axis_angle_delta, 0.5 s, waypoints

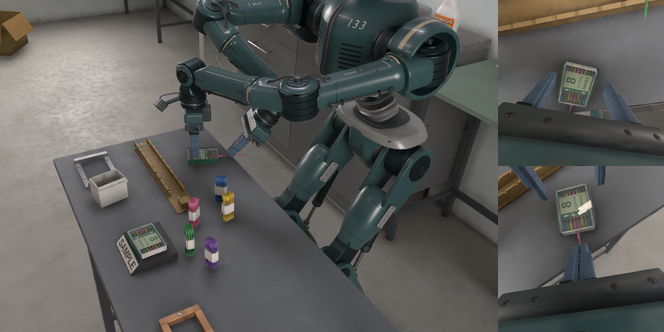R 390 -65 20, 60 -25 -76, -38 -92 0, 0. L 481 -107 44, 0 -1 -100, -39 -92 1, 76. Base. Camera 920 930 734, -42 -71 -56, -87 49 3

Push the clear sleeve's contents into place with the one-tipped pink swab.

right gripper: 0.0
left position: 0.4 0.2 -2.0; rotation: 0.03 0.03 -1.00 0.5
base: 0.0 0.0 0.0
